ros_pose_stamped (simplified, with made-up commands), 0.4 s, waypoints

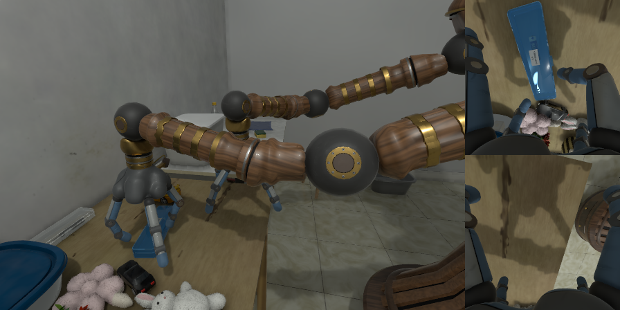R 717 0 59, -5 -7 -100, -81 59 0, 195, tips 0 -137 159, 137 0 162, 0 137 162, -137 0 162. L 927 218 54, 6 2 -100, -71 -71 -5, 85, tips 0 53 178, 143 0 160, 0 -52 178, -143 0 160. Camera 579 644 433, 24 -91 -35, -97 -24 -4
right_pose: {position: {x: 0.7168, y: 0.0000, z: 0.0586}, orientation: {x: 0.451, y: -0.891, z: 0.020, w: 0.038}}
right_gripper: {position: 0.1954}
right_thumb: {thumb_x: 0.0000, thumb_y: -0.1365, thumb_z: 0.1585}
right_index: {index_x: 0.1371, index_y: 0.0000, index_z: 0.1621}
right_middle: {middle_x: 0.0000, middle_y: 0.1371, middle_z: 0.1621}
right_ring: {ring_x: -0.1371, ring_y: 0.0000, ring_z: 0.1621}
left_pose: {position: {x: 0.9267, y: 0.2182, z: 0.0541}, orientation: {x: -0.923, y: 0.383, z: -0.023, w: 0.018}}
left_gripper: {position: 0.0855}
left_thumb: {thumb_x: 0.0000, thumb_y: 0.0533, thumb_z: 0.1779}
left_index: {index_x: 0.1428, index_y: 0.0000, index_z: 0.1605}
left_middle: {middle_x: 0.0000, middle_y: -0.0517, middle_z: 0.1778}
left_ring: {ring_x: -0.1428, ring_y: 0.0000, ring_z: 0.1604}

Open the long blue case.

right_pose: {position: {x: 0.7168, y: 0.0002, z: 0.0586}, orientation: {x: 0.451, y: -0.891, z: 0.020, w: 0.038}}
right_thumb: {thumb_x: 0.0000, thumb_y: -0.1364, thumb_z: 0.1586}
right_index: {index_x: 0.1378, index_y: 0.0000, index_z: 0.1610}
right_middle: {middle_x: 0.0000, middle_y: 0.1378, middle_z: 0.1610}
right_ring: {ring_x: -0.1378, ring_y: 0.0000, ring_z: 0.1610}
left_pose: {position: {x: 0.9280, y: 0.2180, z: 0.0224}, orientation: {x: -0.924, y: 0.383, z: -0.015, w: 0.011}}
left_gripper: {position: 0.0881}
left_thumb: {thumb_x: 0.0000, thumb_y: 0.0539, thumb_z: 0.1788}
left_index: {index_x: 0.1460, index_y: 0.0000, index_z: 0.1573}
left_middle: {middle_x: 0.0000, middle_y: -0.0540, middle_z: 0.1785}
left_ring: {ring_x: -0.1461, ring_y: 0.0000, ring_z: 0.1573}
